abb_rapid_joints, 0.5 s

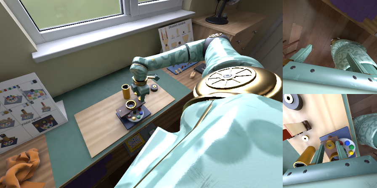R joints 64 78 -79 118 -133 88 132, 380 -377 827, 0 0 -100, -91 43 0, 37. L joints -19 6 8 122 47 -116 35, 243 297 673, 0 0 -100, 0 -100 0, 110. Torso joints 295. Base. Head -52 49. Camera 130 -62 1326, 40 -52 -76, -79 -61 0
T_ROB_R: MoveAbsJ [64.5,77.6,-78.8,117.9,-133.0,87.5,131.7], vmax, fine, tool0;
T_ROB_R: g_MoveTo 36.9;
T_ROB_L: MoveAbsJ [-19.3,5.6,7.6,122.3,47.2,-116.2,35.4], vmax, fine, tool0;
T_ROB_L: g_MoveTo 110.0;
Set_torso [294.6];
Set_base [0.0,0.0,0.0];
Set_head [-52.5,49.4];

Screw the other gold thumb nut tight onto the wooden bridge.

T_ROB_R: MoveAbsJ [70.2,72.0,-78.6,105.3,-135.1,96.3,112.7], vmax, fine, tool0;
T_ROB_R: g_MoveTo 42.0;
Set_base [-0.1,0.0,0.0];
